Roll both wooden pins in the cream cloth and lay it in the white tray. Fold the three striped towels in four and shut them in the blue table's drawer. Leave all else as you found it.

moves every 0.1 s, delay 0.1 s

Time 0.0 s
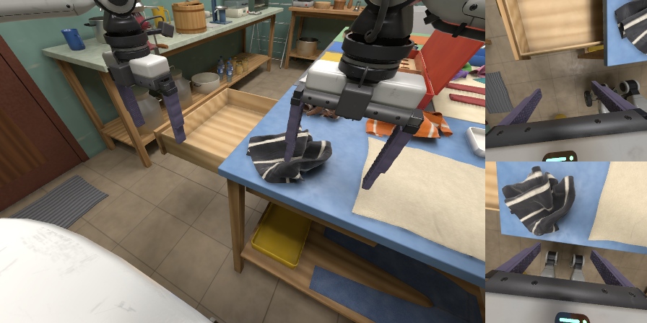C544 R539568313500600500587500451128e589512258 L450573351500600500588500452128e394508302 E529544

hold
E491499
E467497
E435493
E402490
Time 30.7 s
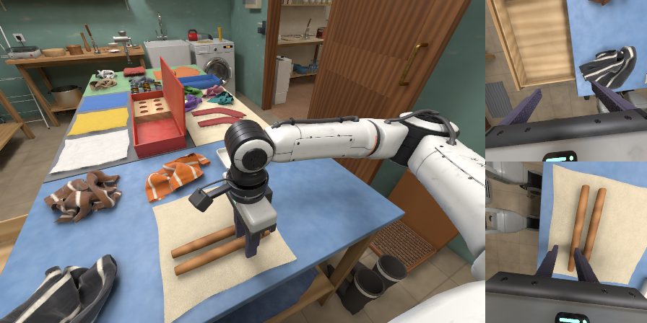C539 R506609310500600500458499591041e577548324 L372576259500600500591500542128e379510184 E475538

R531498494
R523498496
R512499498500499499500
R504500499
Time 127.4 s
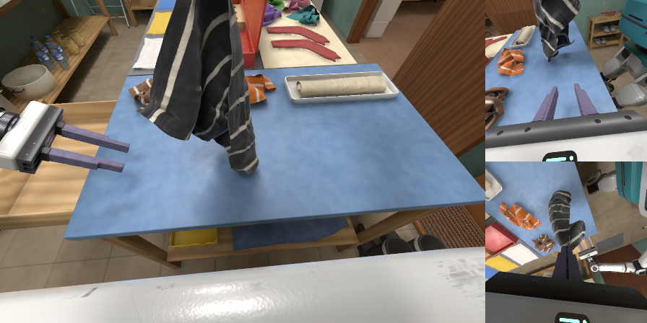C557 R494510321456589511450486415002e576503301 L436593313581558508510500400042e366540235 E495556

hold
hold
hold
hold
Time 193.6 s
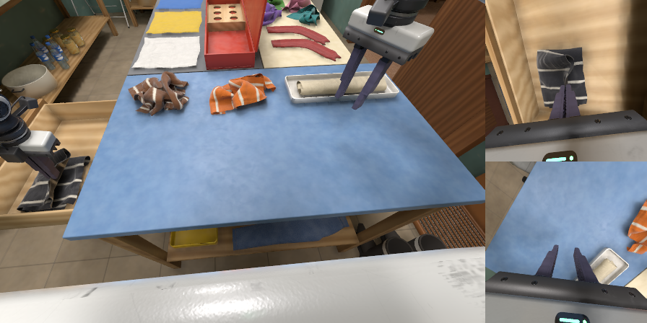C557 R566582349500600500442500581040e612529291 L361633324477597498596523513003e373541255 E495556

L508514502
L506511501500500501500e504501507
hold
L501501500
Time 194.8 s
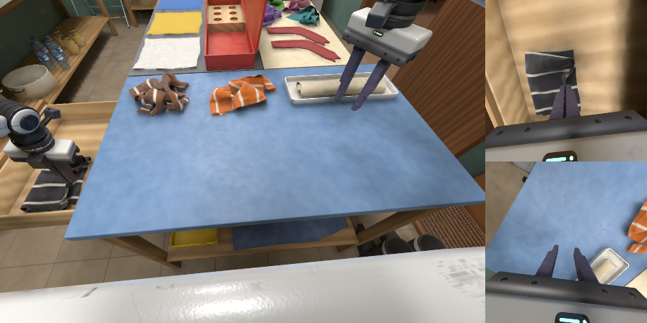C557 R566583349500600500442500581040e612530291 L364641325476597498596524513003e375544259 E495556

hold
L502500500500500498510
L504499500500500497512
L504499500500500497500
L503499500500500497500
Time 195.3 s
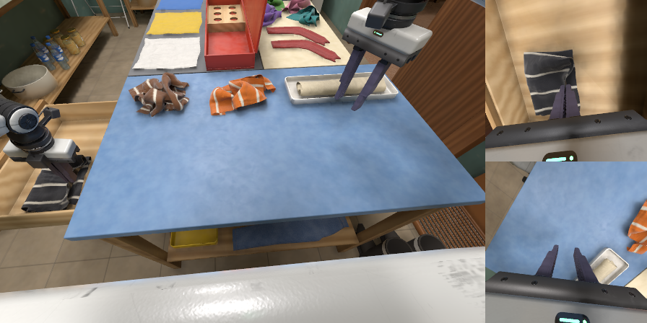C557 R566583349500600500442500581040e612530291 L365640325478598498597522513006e375544259 E495556

hold
L500500500
hold
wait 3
L504498501501500498503
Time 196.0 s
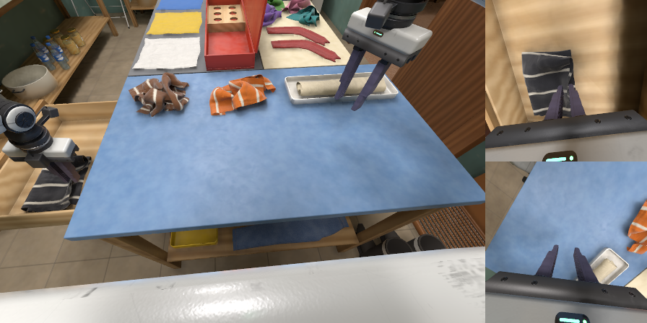C557 R566583349500600500442500581040e612530291 L366640325481598498597519513015e375544258 E495556

L508496501501500495500
L510495501500500494500
L511495501500500493505
L510493501501500493500
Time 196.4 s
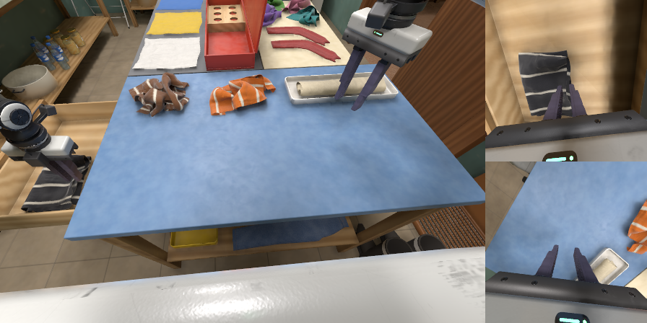C557 R566583349500600500442500581040e612530291 L370639326488599499598512513020e374543257 E495556

L508491500501500494500
L505486500500500495500
L502481500500501497504
L501474500500501497500
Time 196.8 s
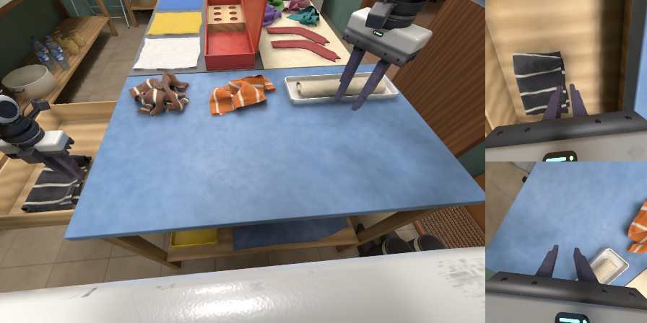C557 R566583349500600500442500581040e612530291 L372633326496600499599504513024e373542255 E495556

L501469499500502497500
L500467499500502498500
L501467499500502499505
L502468499500502499500
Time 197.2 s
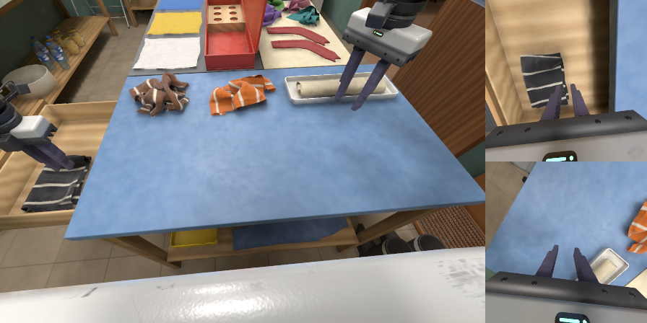C557 R566583349500600500442500581040e612530291 L373620326500600500599500510029e371537252 E495556

Re500501500 L502468499500502500503e498488497
L504468499500502500500e500488498
L506467499499502500503e500490499
L508467499499503500500e501490501
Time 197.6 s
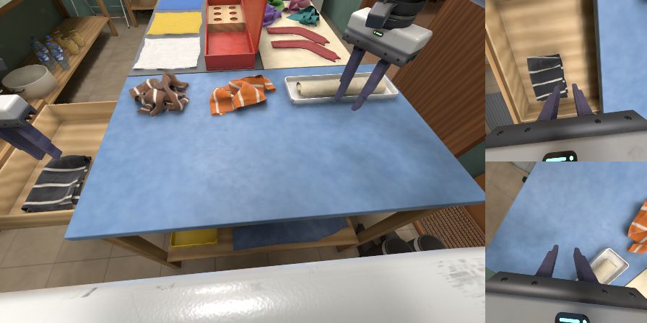C557 R566583349500600500442500581040e612530291 L374605325500600500600500507035e370532250 E495556

L508467500500503500503
L508470499500503500500
L507474499
L506479499499502500500
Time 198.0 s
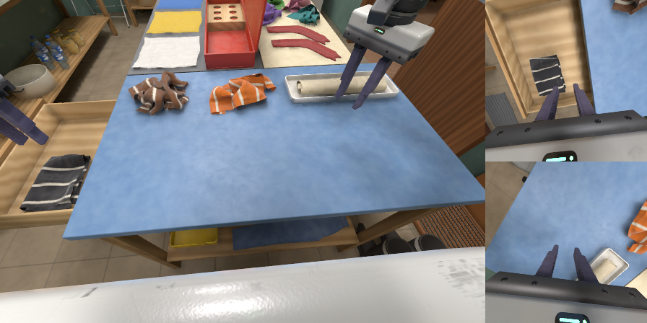C557 R566582349500600500442500581040e612529291 L378590325500600500600500502038e371528250 E495556

L505485500
L503492500
L501498500500500500503
L500500500
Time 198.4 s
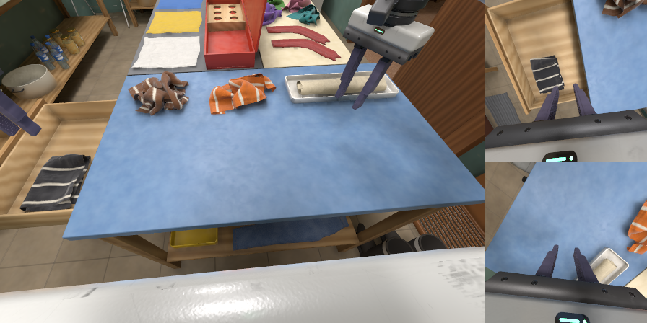C557 R566582349500600500442500581040e612529291 L379584325500600500600500501038e371527251 E495556

hold
hold
hold
hold
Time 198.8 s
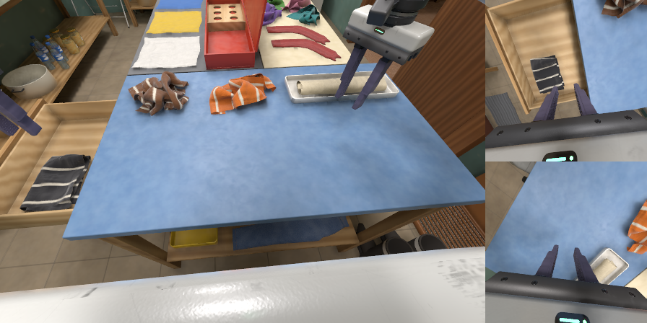C557 R566582349500600500442500581040e612529291 L380584325500600500600500501041e371527251 E495556

hold
B500500501
B500500506
B500500513
B500500520
R499500500 L499500500 B500500527
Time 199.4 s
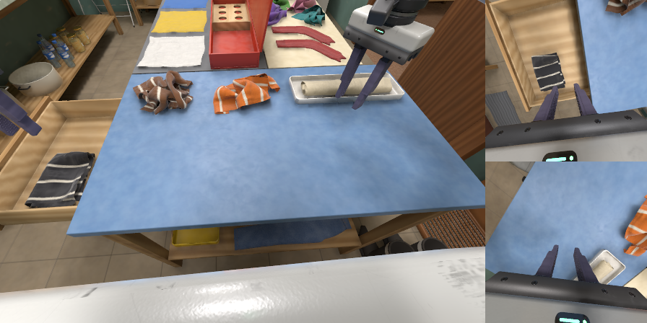C557 R566582349500600500442500581040e612529291 L380584325500600500600500501041e371527251 E495556

B500500534
L499500499 B500500540
B500500545
R499500500 B500500551
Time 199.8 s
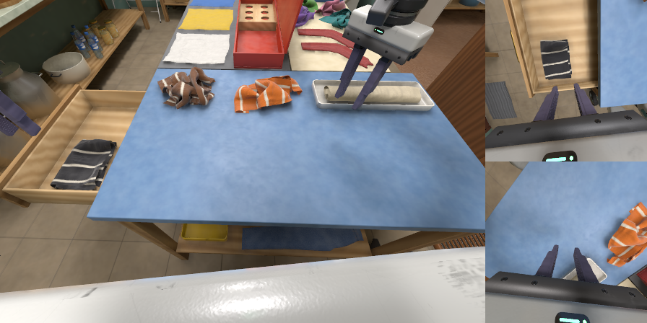C557 R566582349500600500442500581040e612529291 L379584324500600500600500501041e371527251 E495556

R499500501500499500500 B500500556
B500500561
B500500565
L499500499 B500500569
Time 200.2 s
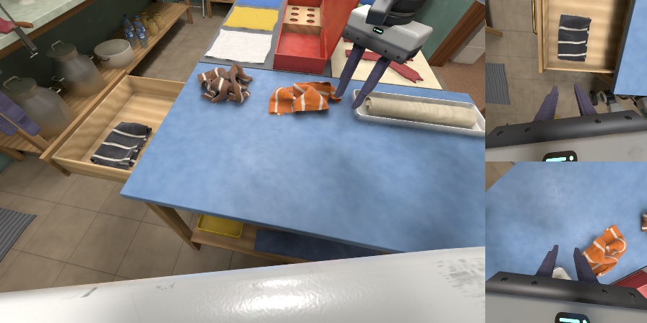C557 R565582349500600500441500581040e613529289 L379584324500600500600500501041e372527254 E495556

B500500573
B500500576
B500500578
B500500580
